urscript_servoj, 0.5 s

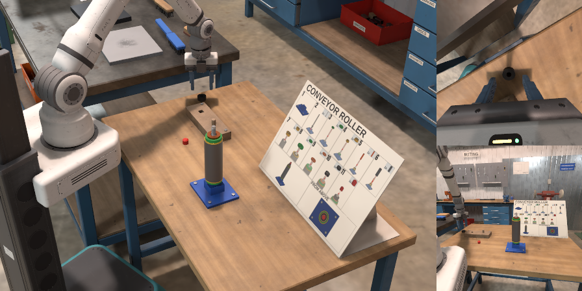R joints 2 42 102 0 36 -45, 604 -19 853, 0 0 -100, 68 -73 0, 53. Torso joints 515. Camera -757 -1294 1943, 61 54 -59, 66 -75 0
servoj([0.0348, 0.7404, 1.7763, -0.0029, 0.6265, -0.7847])
rq_move(131)
set_torso([0.515])

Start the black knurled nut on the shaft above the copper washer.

servoj([0.0327, 0.7965, 1.7758, -0.0032, 0.5709, -0.7823])
rq_move(141)
